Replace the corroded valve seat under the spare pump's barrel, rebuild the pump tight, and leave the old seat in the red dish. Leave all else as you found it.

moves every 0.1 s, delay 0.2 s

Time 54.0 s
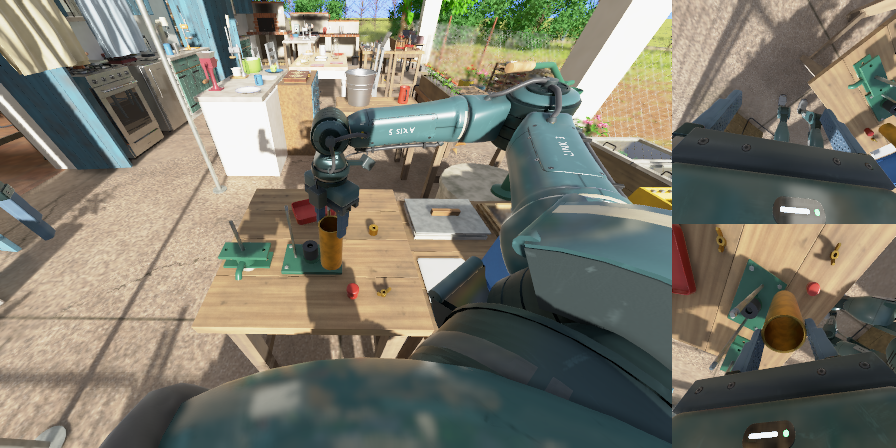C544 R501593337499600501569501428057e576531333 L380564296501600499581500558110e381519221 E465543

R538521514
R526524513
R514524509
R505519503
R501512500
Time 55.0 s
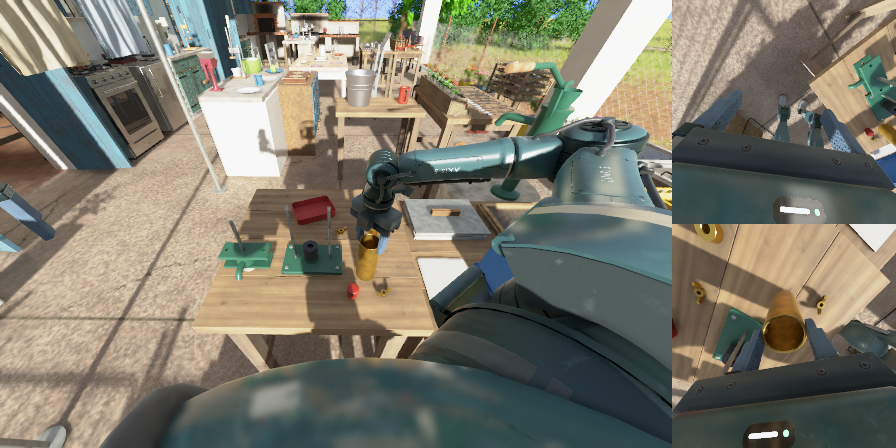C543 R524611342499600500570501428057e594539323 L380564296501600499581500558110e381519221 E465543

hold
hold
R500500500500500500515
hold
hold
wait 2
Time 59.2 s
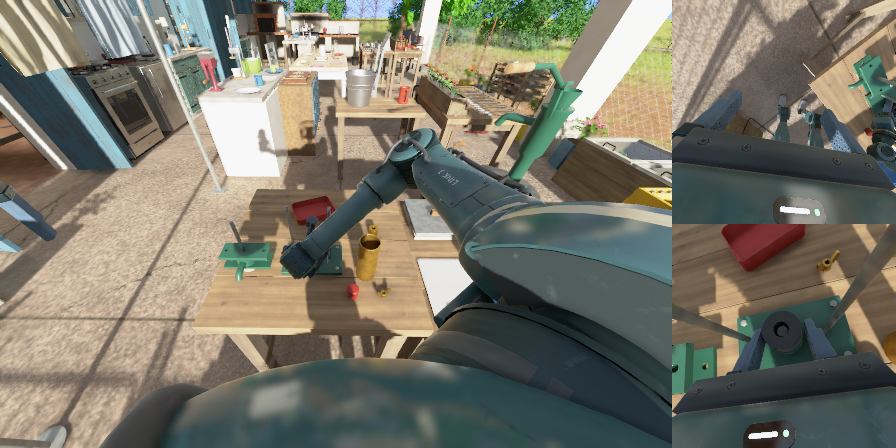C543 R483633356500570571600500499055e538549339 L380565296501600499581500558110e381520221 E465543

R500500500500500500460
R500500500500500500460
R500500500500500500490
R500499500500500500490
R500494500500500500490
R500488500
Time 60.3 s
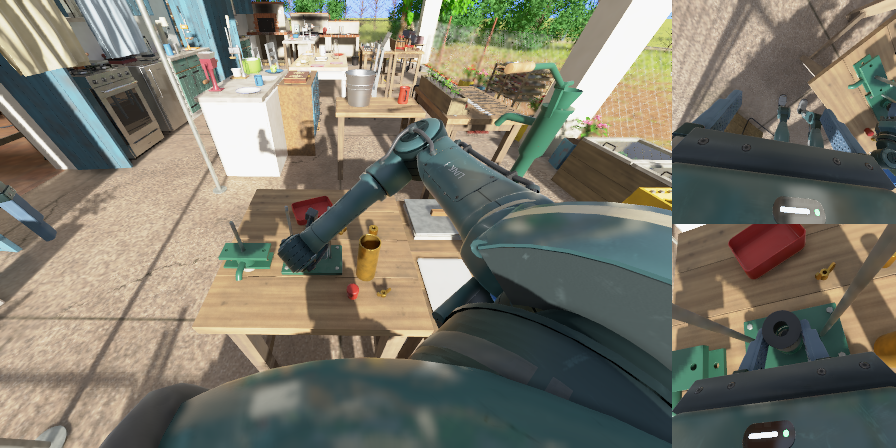C543 R483625356500570571600500499044e540545340 L380565296501600499581500558110e381520221 E465543

R490497467e480506498
R482504460e466511495
R475510460e460516492
R469512465500501500500e457519488
R465515470e457521484
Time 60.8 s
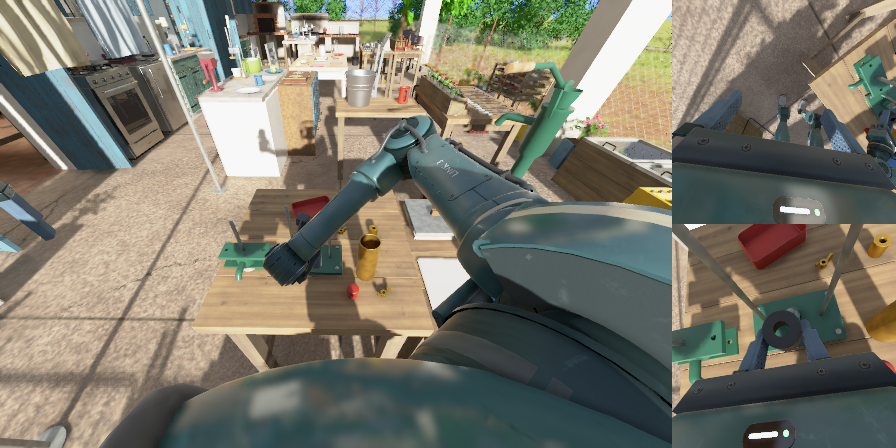C543 R478621343500570571600500499044e532545339 L380564296501600499581500558110e381519221 E465543

R462518476e460519482
R461520483
R470522490
R481522495
R490518499
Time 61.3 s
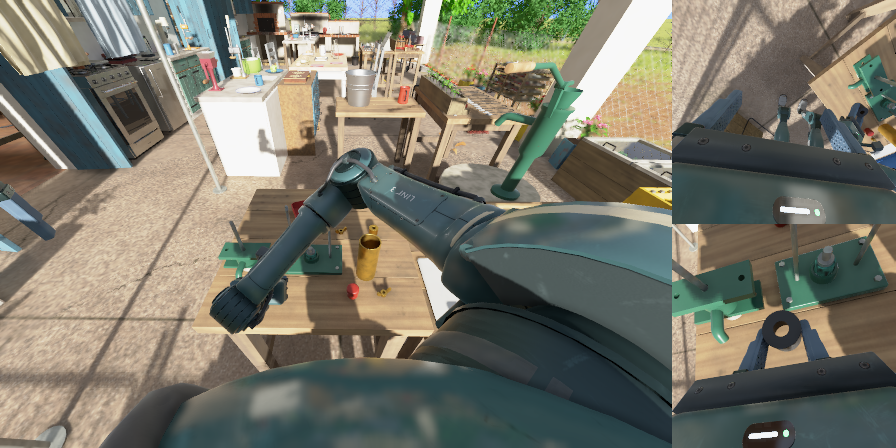C543 R459630328501570571600500498044e509556330 L380564296501600499581500558110e381519221 E465543

R497514500
R500508500
hold
R500500500499500500500
hold
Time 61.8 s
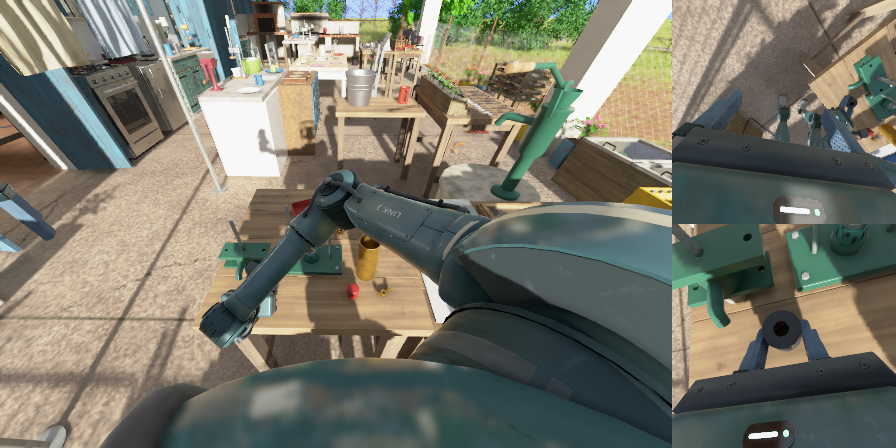C543 R454639327501570571600500499044e505562325 L380564296501600499581500558110e381519221 E465543

R500501500500500500511
hold
hold
hold
R500499500
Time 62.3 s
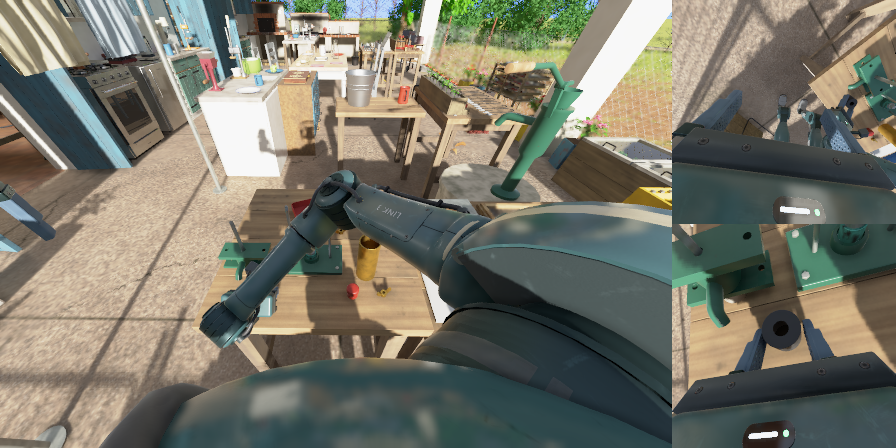C543 R453639327501571571600500499055e505562325 L380564296501600499581500558110e381519221 E465543

R500494496
R500489489
R501483484
R503478482
R512477491
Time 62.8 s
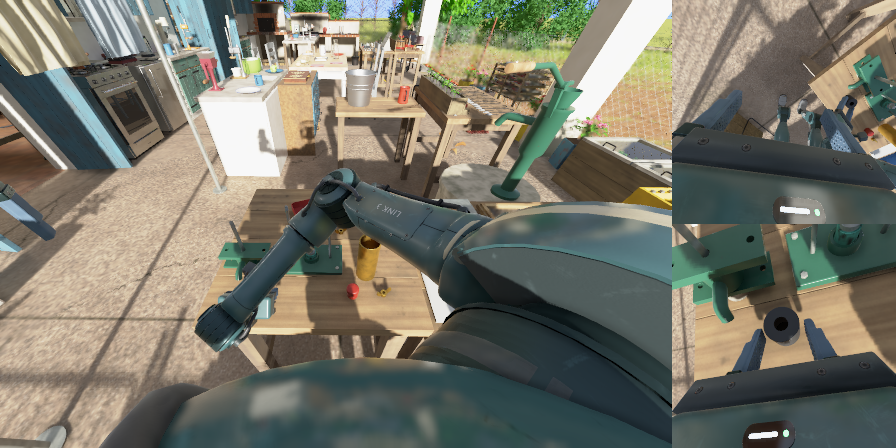C543 R454636323501571571600500499055e504561325 L380564296501600499581500558110e381519221 E465543

R523478505
R531480519e528479520
R535484528e536479521
R535489534e542480520
R533493538e545482517
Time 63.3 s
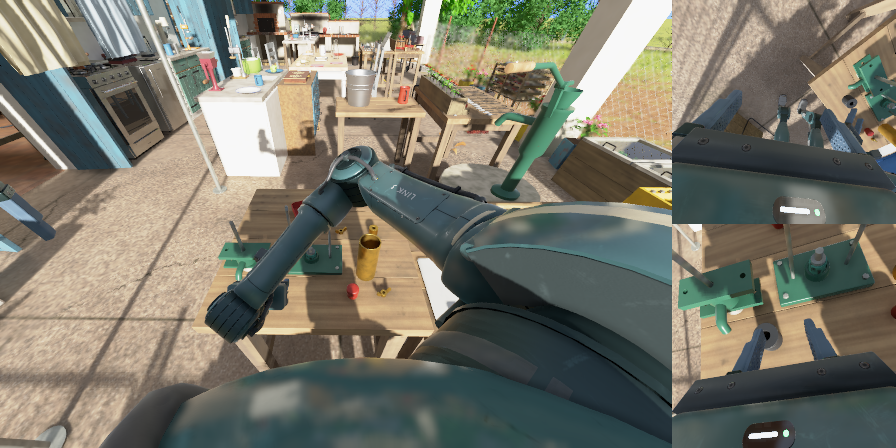C543 R464624325500571571600501499055e511553331 L380564296501600499581500558110e381519221 E465543

R530498541e542486512
R527503542e541489509
R519510539e531496505
R510517533501499500500e517502502
R504518523
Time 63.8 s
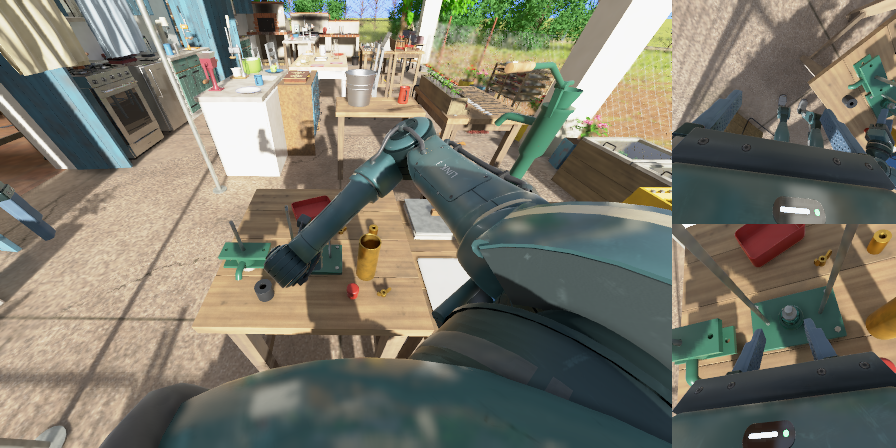C543 R481622346501571571600501499055e534545339 L380564296501600499581500558110e381520221 E465543

R501513514500500500500
R500507506
R500502502
hold
R500500500
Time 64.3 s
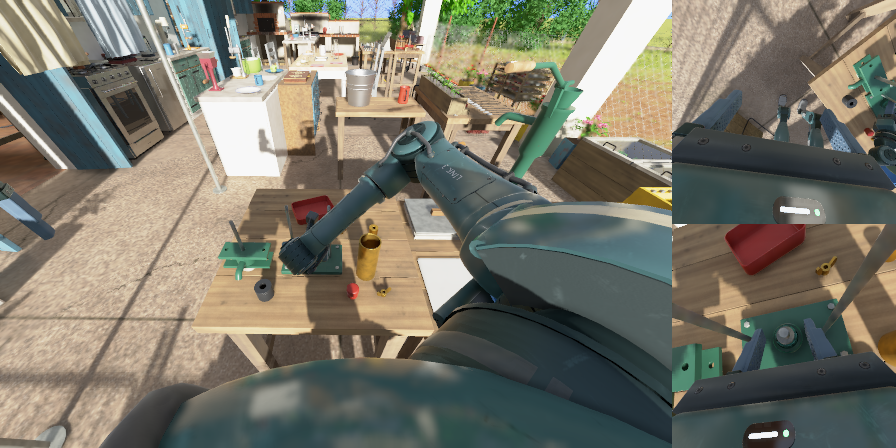C543 R483629356500571571600500499055e539546340 L380564296501600499581500558110e381519221 E465543

R500500500500500500460
R500500500500500500460
R500500500500500500460
R500500500500500500460
R500500500500500500466
hold
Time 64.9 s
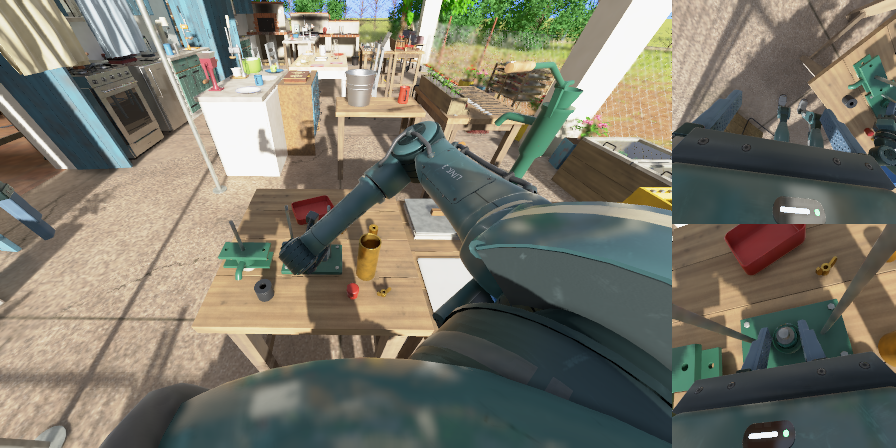C543 R483629356500571571600500500034e539546340 L380564296501600499581500558110e381519221 E465543

hold
hold
hold
R500494500
R500487500
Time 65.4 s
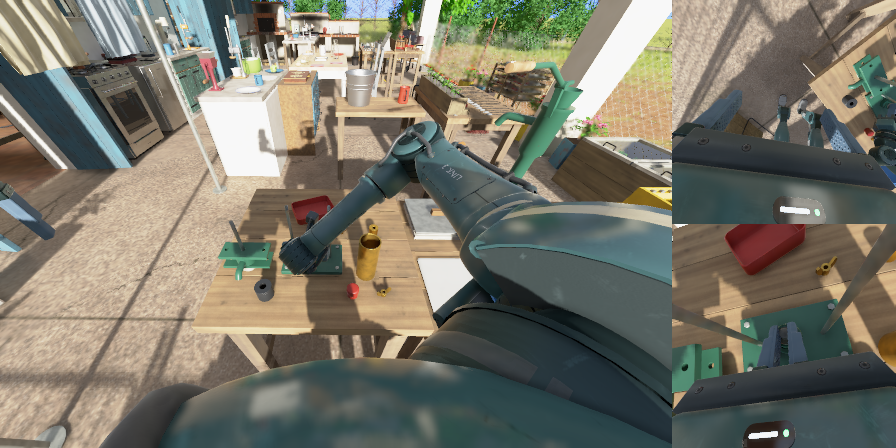C543 R483629356500571571600500500012e539546340 L380564296501600499581500558110e381519221 E465543

R500478500500499500500
R499470500500498500500
R500460501500495500500e515474500
R501453502500493500500e522469499
R503450505500492500500e526470496
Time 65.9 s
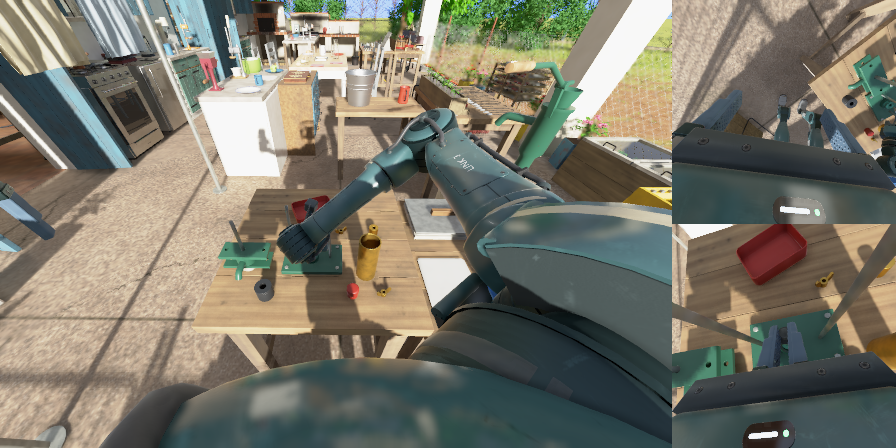C544 R483618356498571571600501502012e542542340 L380564296501600499581500558110e381519221 E465543

R505450507500491500500e533473494
R509451511501490500500e539476491
R514454515501490500500e545482488
R522464520500490499500e551491484
R529475524500490500500e554503480
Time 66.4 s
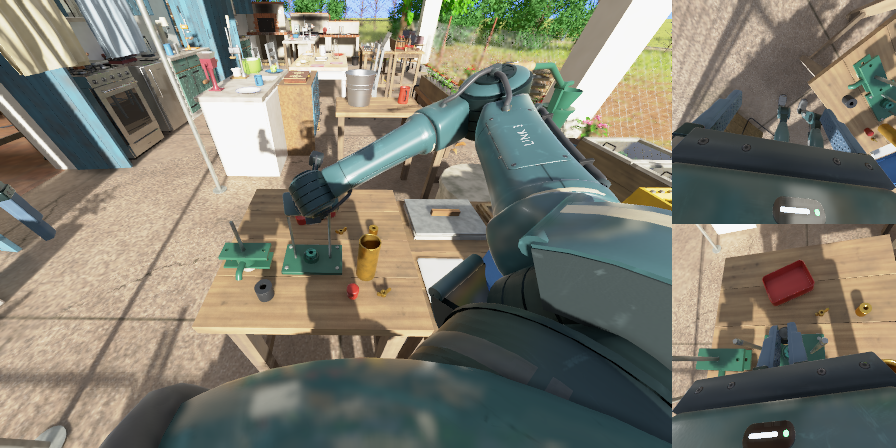C543 R486591360486570570598501519012e559526337 L380564296501600499581500558110e381519221 E465543

R534492526500489500500e556516477
R538507526500489500500e554527474
R539519523501489500500
R538526519501489500500
R537531515500489500500
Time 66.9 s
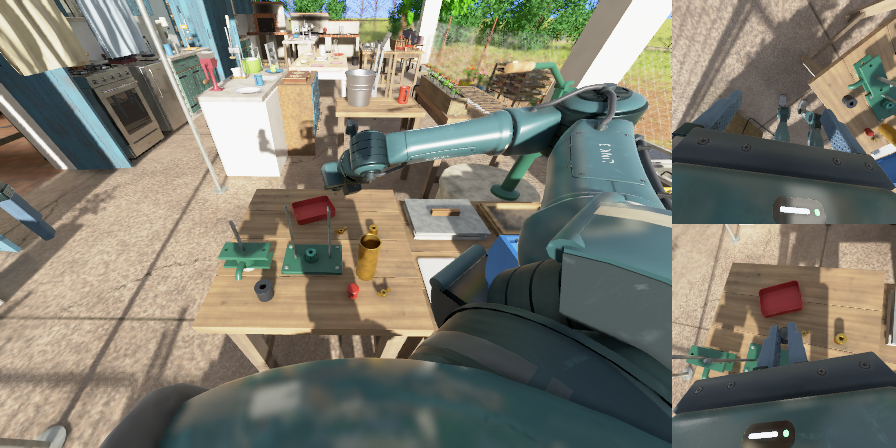C543 R503585372472571565592501538012e588530326 L380564296501600499581500558110e381519221 E465543

R536534512500490500500
R535536507500490499500
R534537504500490499500
R534537501500490500500
R533537498500490500500e512503484
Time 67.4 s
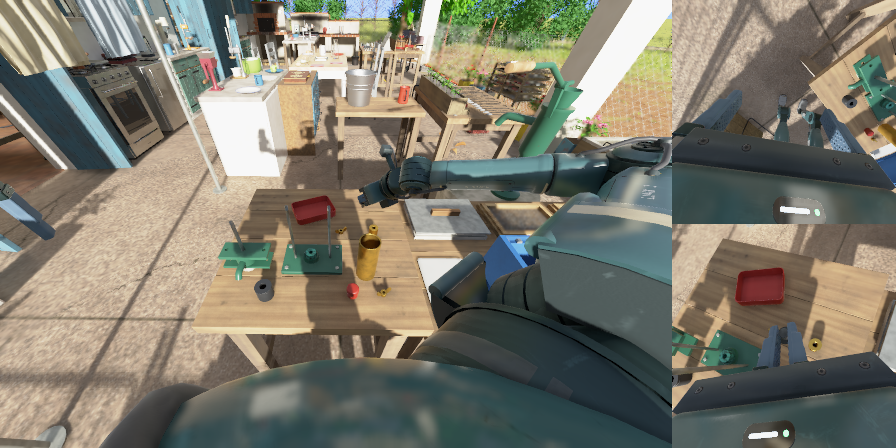C543 R523603379460571559583500556012e605542311 L380564296501600499581500558110e381519221 E465543

R532535495500491500500e509499489
R529530493500493500500
R523521494501495500500
R515511496501497500500
R508505498
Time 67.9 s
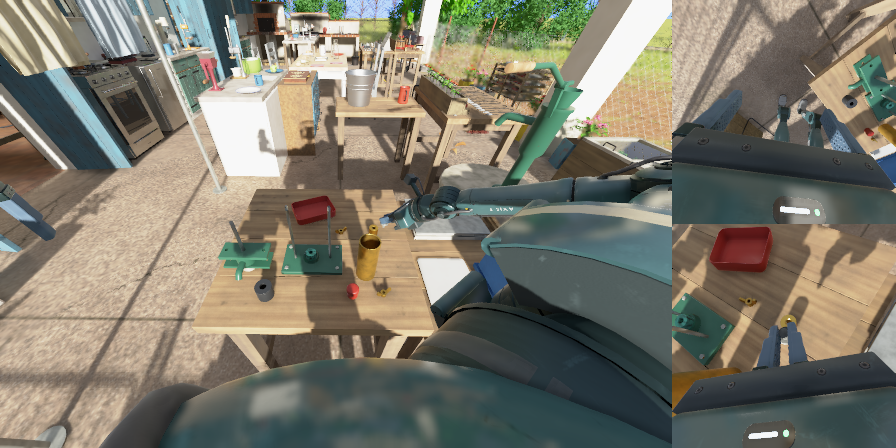C543 R540622377452571552573500568012e611544303 L380564296501600499581500558110e381519221 E465543

hold
hold
R494501504e493494511
R488502510500499500500
R481504515
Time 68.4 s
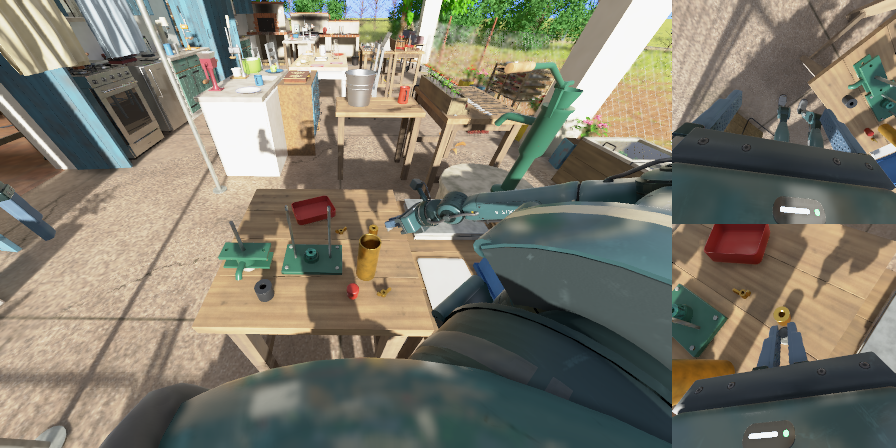C543 R543624376451570551572500569012e612543302 L380565296501600499581500558110e381520221 E465543

R478506517
R482505515
R489506509
hold
hold
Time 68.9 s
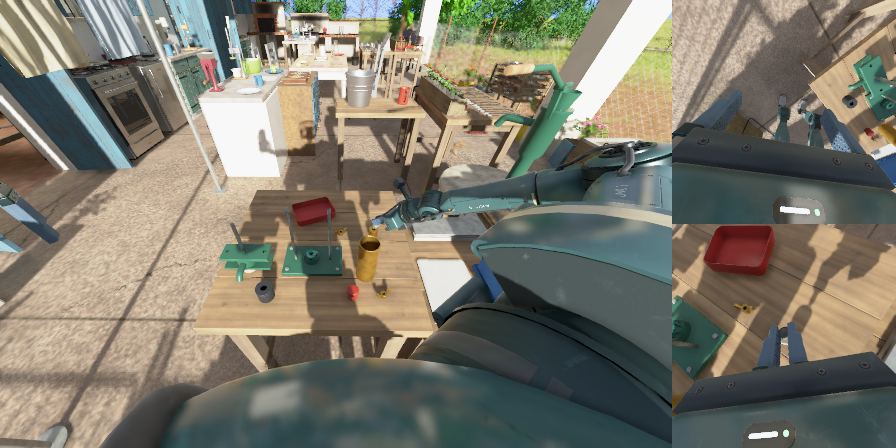C544 R534628384450570551571500570012e604544313 L380566296501600499581500558110e381520221 E465543

hold
R500500500
hold
R500503500
R500505500
R500506500
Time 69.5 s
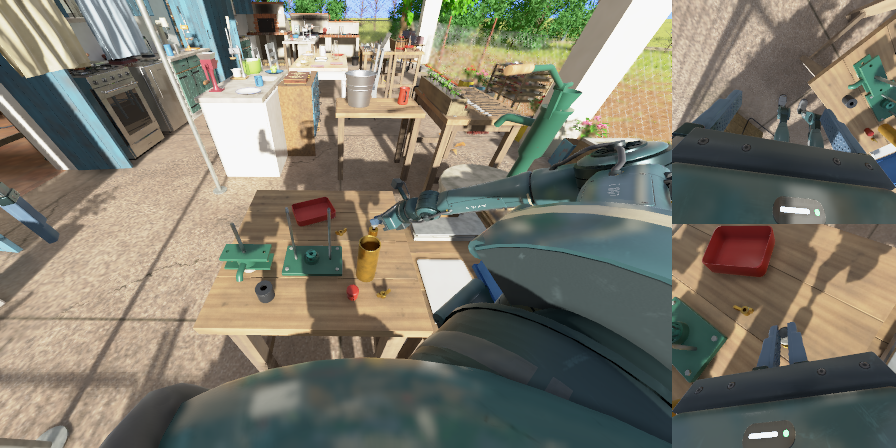C543 R533629384450570551571500570012e602544315 L380566296501600499581500558110e381520221 E465543

R500505501
R500505500
R500505500
R500505500
R500506500
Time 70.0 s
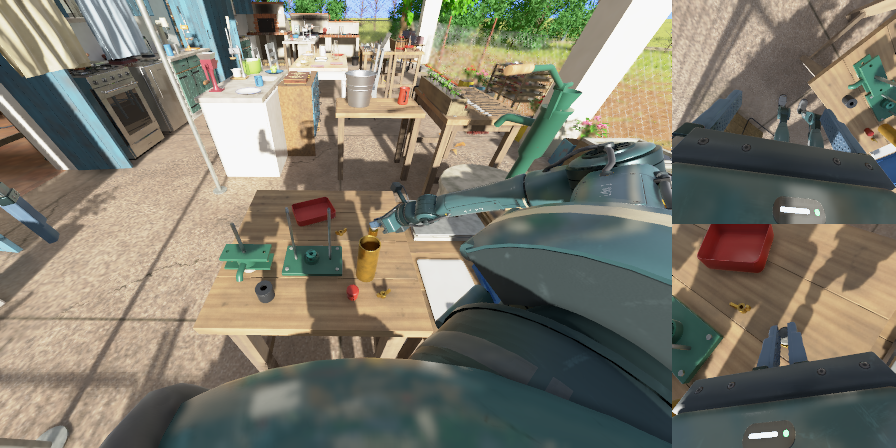C543 R533632384450570551571500570012e601545316 L380566296501600499581500558110e381520221 E465543

R500506500
R500504500
hold
hold
R500501500500500500534
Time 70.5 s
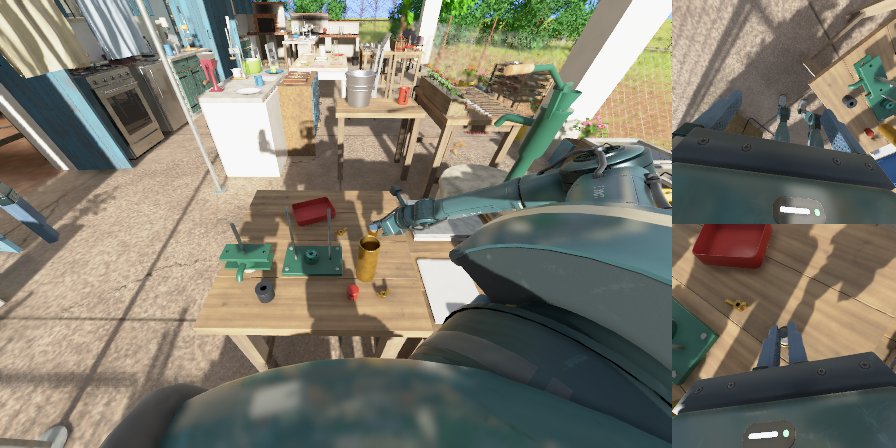C543 R533634384450570551571500570012e600546317 L380566296501600499581500558110e381520221 E465543

hold
R500500500
hold
hold
hold
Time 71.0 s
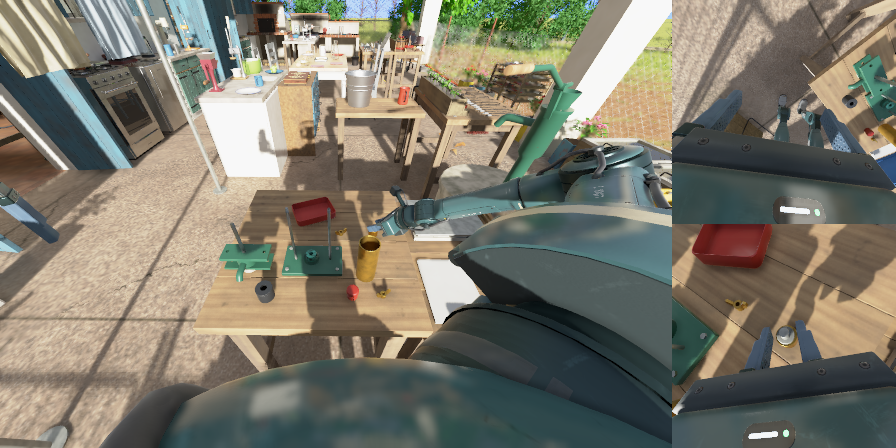C543 R533635384450570551571500570037e600546317 L380566296501600499581500558110e381520221 E465543

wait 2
R501499499
R504494496
R508487492
R510478486
R509470481
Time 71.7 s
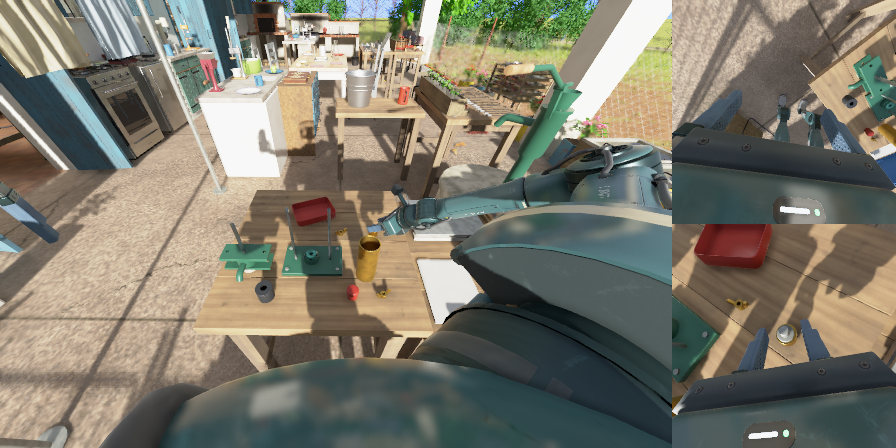C544 R535633383450570551571500570046e601546316 L380566296501600499581500558110e381520221 E465543

R500463477
R490461475
R481464473499502500500
R475470472499504500500
R470478471500508499500
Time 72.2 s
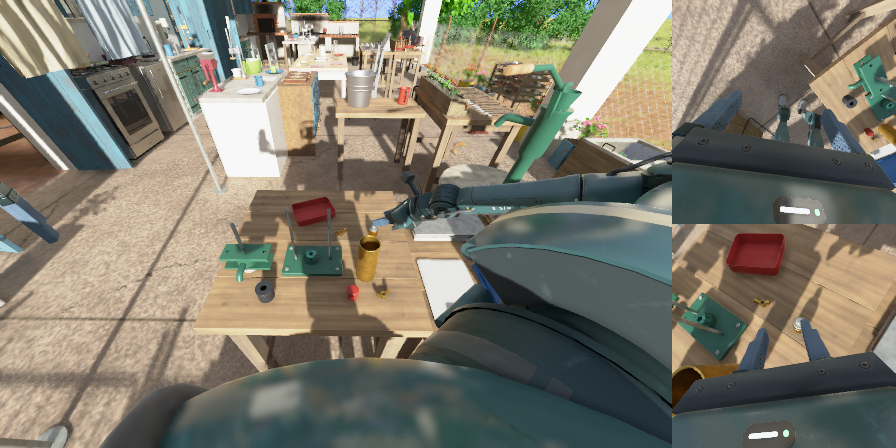C543 R534614372451570551572500570046e612541302 L380566296501600499581500558110e381520221 E465543

R466484471500512499500
R463491473500514500500
R461497474500516501500
R461502476500517501500e450500556
R461508477500517500500e435499559
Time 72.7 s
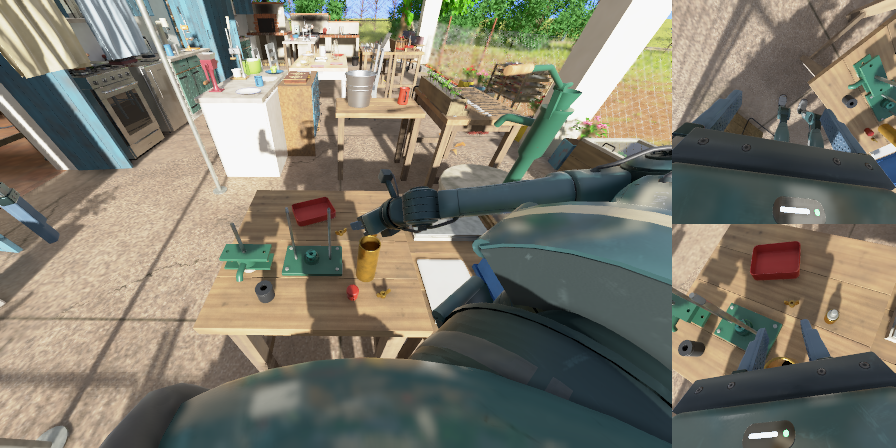C543 R516605356462571560584499554046e609542307 L380566296501600499581500558110e381520221 E465543

R460513481500517500500
R461520483499517500500
R462526487500517500500e419517530
R465531493500516500500e425522516
R471535503500515500500e443523506
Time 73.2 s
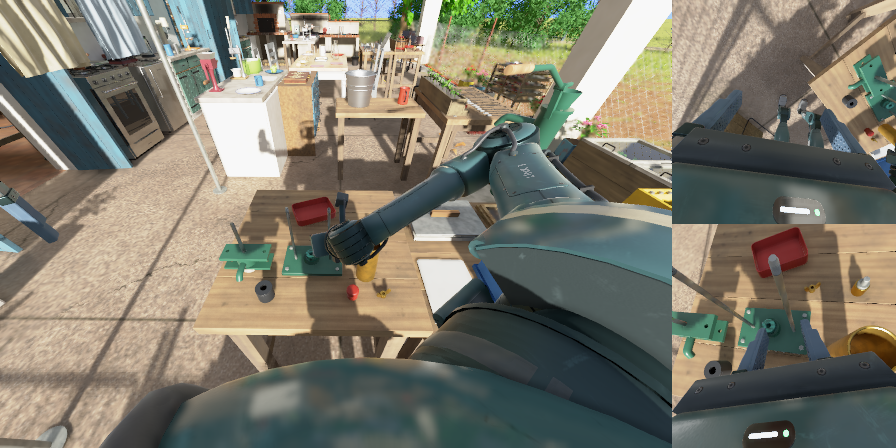C543 R495612345482571568597500525046e573545335 L380566296501600499581500558110e381520221 E465543

R477538512500514501500
R487536520500510501500
R496530523499506500500
R499521519499503500500
R500512513
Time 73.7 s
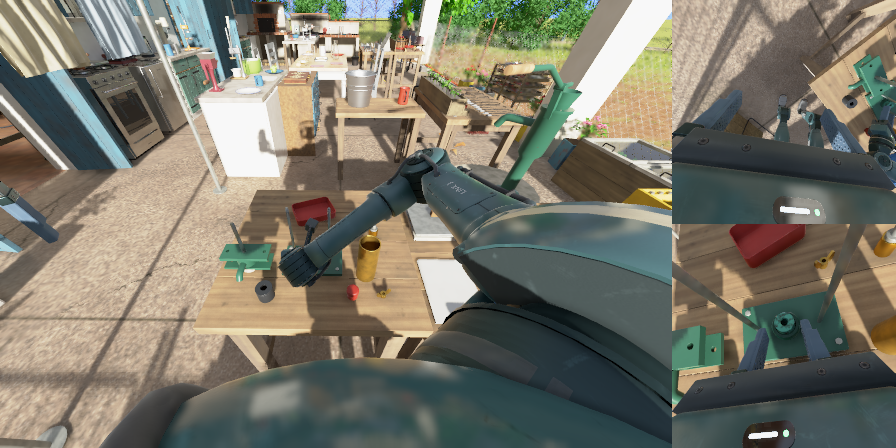C543 R483631351499570571600500501046e545557338 L380566296501600499581500558110e381520221 E465543

R500505506
hold
hold
hold
R500500501500500500460
R500500501500500500460
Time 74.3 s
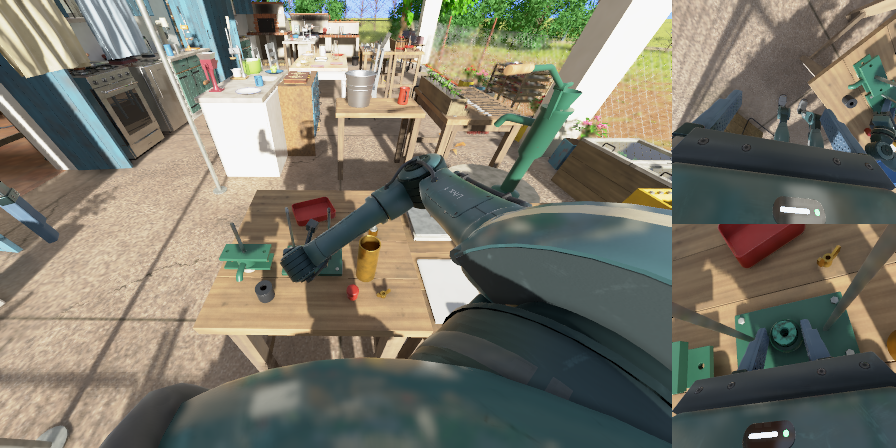C543 R483635355500571571600500499046e544560338 L380566296501600499581500558110e381520221 E465543

R500500500500500500460
R500500500500500500465
hold
hold
R500496500
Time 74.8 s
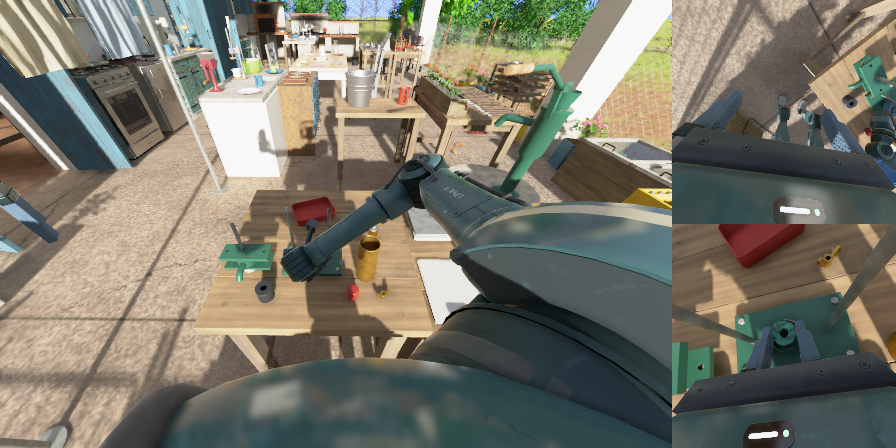C543 R483636356500571571600500499031e544560338 L380566296501600499581500558110e381520221 E465543

R500489500
R500479500500499500500
R500468500501497500500e508480504
R499459501501495500500e513473505
R499452502500492500500
R499449504500489500500
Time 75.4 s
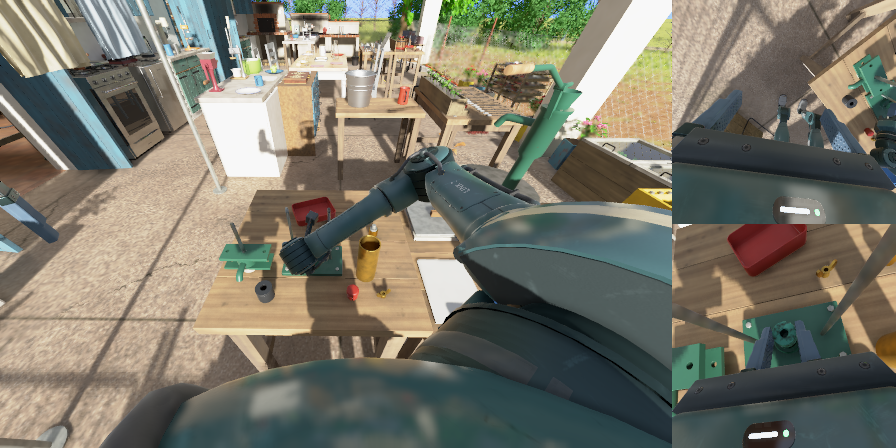C544 R483627356499570571600500501031e546555339 L380566296501600499581500558110e381520221 E465543

R499448506500488500500
R500450510500488500500e528472496 Le500499500
R501453515500488500500e530473494
R502461523500488500500
R502475530500489500500
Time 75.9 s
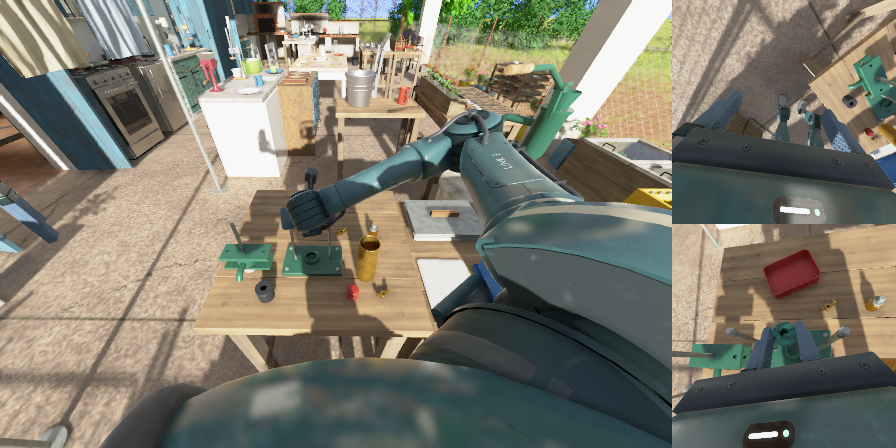C543 R482600358485571569598500521031e560540339 L380566296501600499581500558110e381520221 E465543

R502494537501490500500
R502511541501490500500
R503525541500490500500
R503532539500491500500
R502536537500494500500
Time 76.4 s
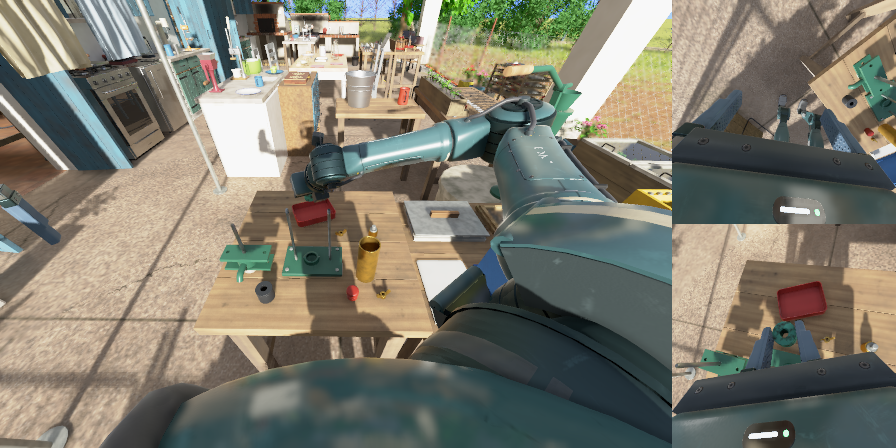C543 R483592376471571565591500541031e572537335 L380567296501600499581500558110e381520221 E465543

R501539535e486513505
R501540535501499500500e481514506
R501539534e481515505
R502538532e478516505
R502535531e476514504
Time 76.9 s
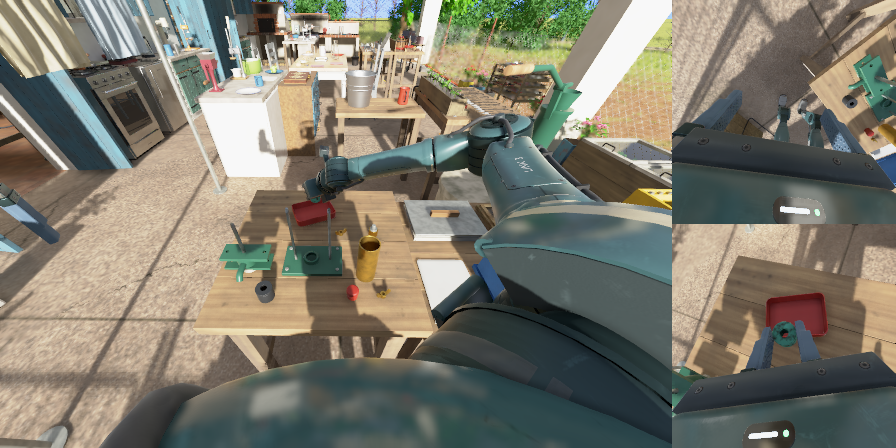C544 R484610396465571562587500549031e568543337 L380566296501600499581500558110e381520221 E465543

R501525526
R501515518
R501507510
hold
hold
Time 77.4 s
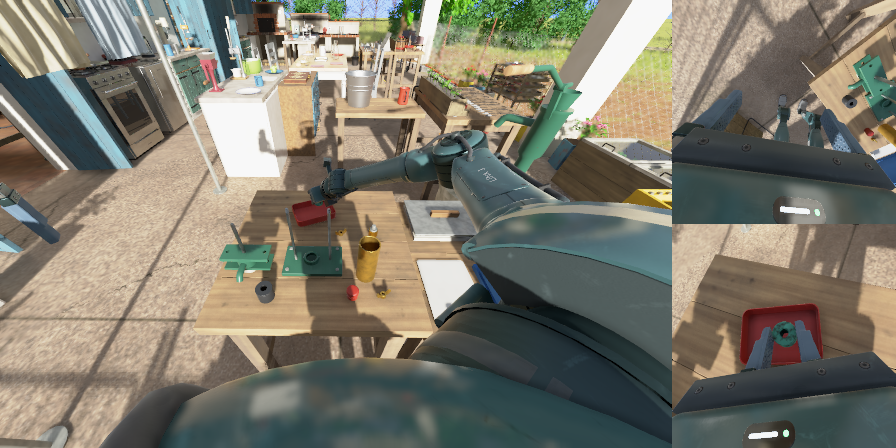C544 R485625412465570562587500550031e557550339 L380566296501600499581500558110e381520221 E465543

R499500500500500501500
hold
R500500500
R497502499
R492508499
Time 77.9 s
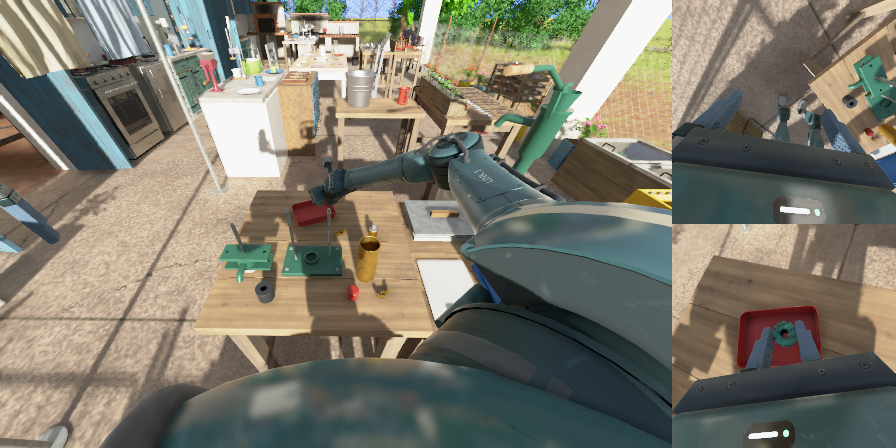C544 R485626413465570562587500550031e556550339 L380566296501600499581500558110e381520221 E465543

R488516499
R487526498
R490527499500501500500
R495520499
R499511499
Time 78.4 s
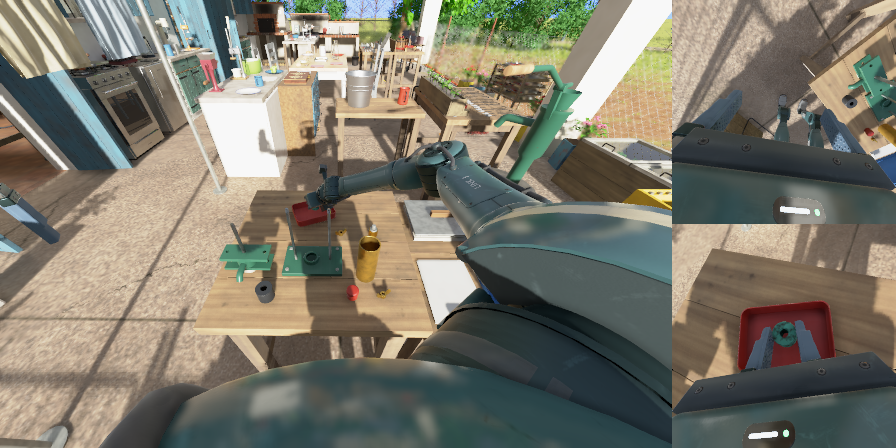C543 R481633412465570562587500550031e550555338 L380566296501600499581500558110e381520221 E465543

hold
R501502500
hold
hold
R500500500500500500500
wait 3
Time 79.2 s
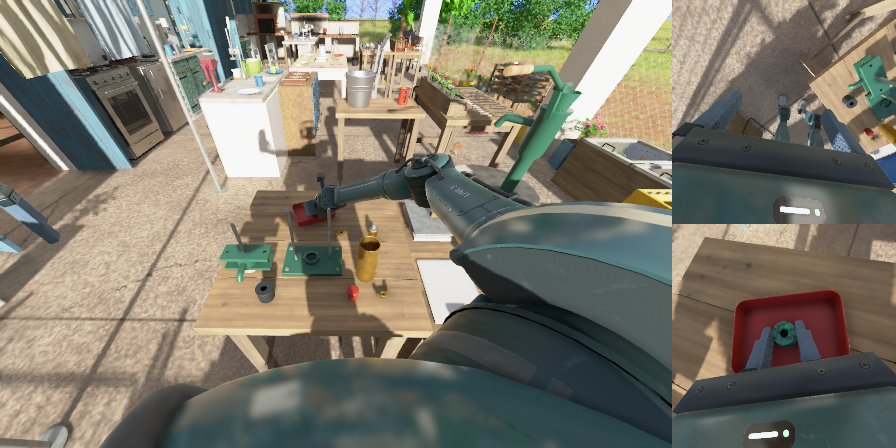C543 R479639412465570562587500549031e547559338 L380566296501600499581500558110e381520221 E465543

R500500500500500500515
hold
hold
hold
R501499498
R504494494
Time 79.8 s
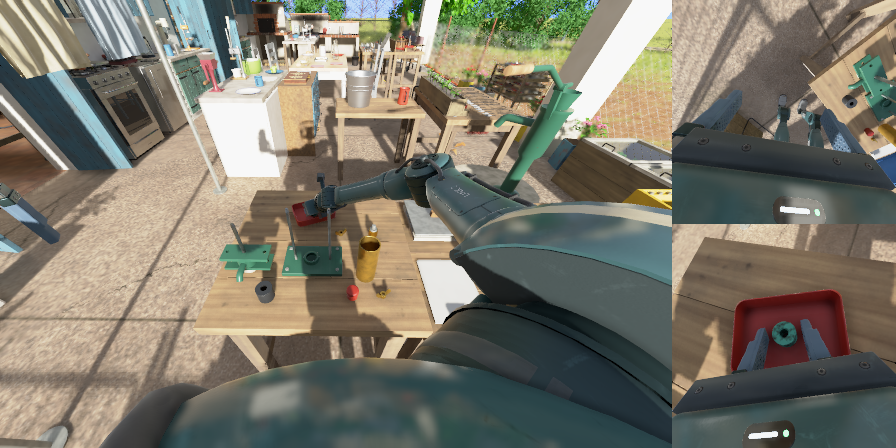C543 R479639412465570562587500549046e547559338 L380566296501600499581500558110e381520221 E465543

R509486488499499500500
R514476481499498500500
R521470478500497500500
R529471481500496500500
R537476486500495500500e544479490
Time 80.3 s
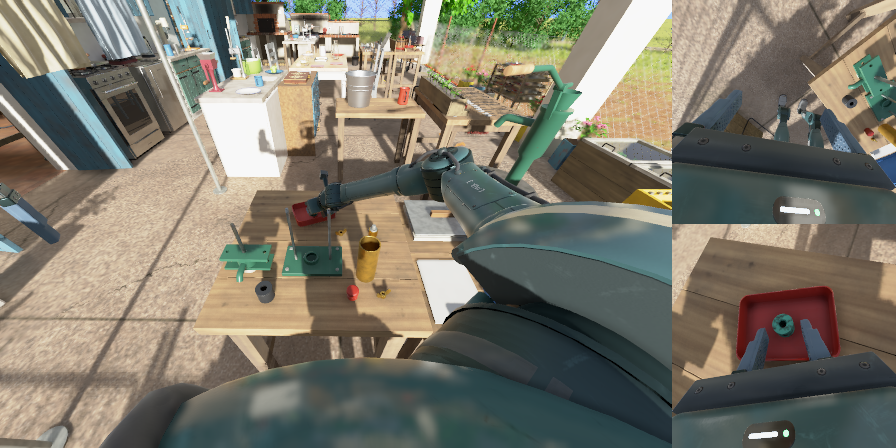C544 R483633407464571561587501550046e556555338 L380566296501600499581500558110e381520221 E465543

R543486491500495500500
R546495494500494500500
R548502493500494500500
R546507489500494500500
R543510484500494500500
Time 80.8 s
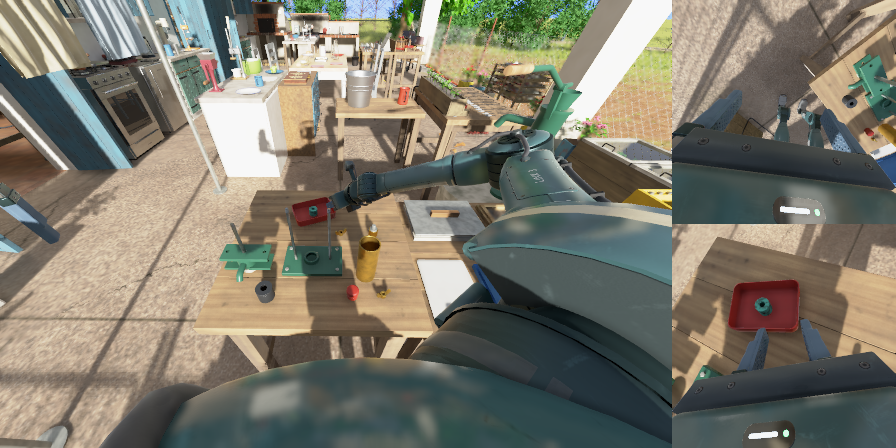C543 R504622400459570558582500558046e580546331 L380566296501600499581500558110e381520221 E465543

R541512479500495500500
R539513475500495500500
R536512472500495500500
R531510472500496500500
R524508476500497500500
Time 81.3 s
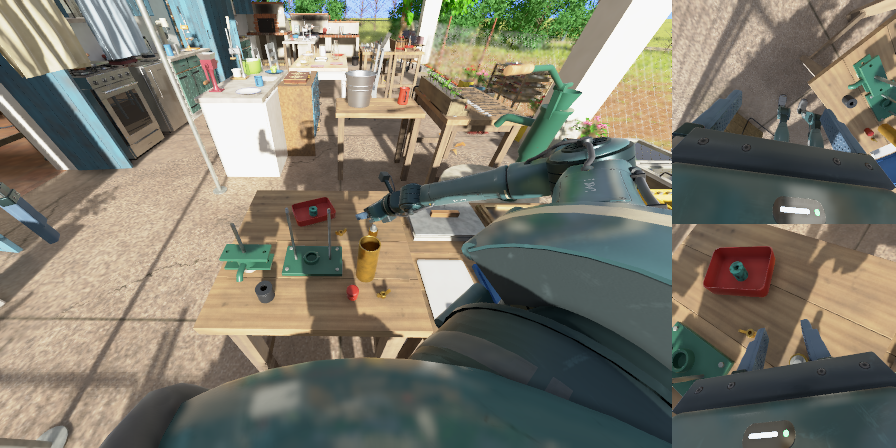C543 R527627390453570554575500566046e598545319 L380566296501600499581500558110e381520221 E465543

R516505484500498500500
R509503491
R504502496500499499500
hold
hold
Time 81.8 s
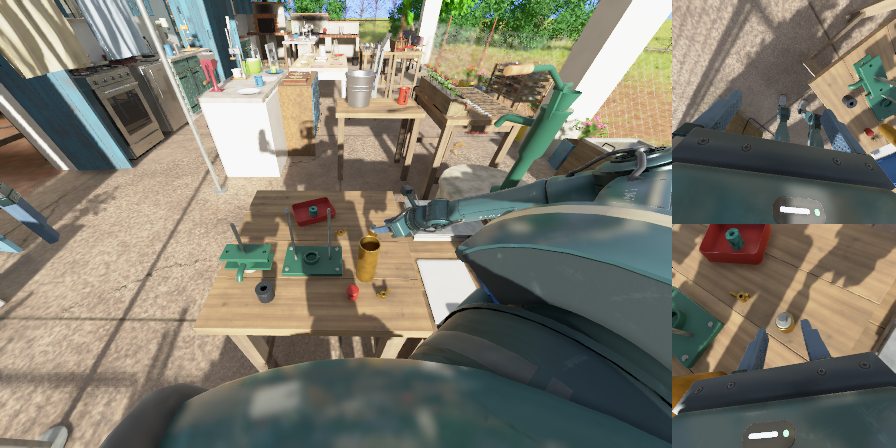C543 R539631379450570551572500570046e606544310 L380566296501600499581500558110e381520221 E465543

R496504503
R493509507
R489515511
R487518513
R489516510500501501500
